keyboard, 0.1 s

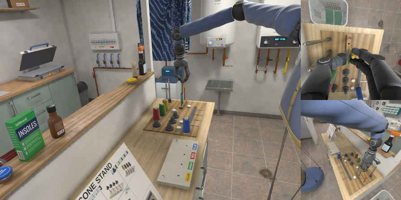R 218 519 1567, 10 99 3, 93 -8 -35, 0, tips 0 -10 176, 15 11 178, -15 6 176. Base. Camera 1600, -3 39 92, 100 7 0

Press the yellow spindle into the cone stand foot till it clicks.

> a1 r17 s9
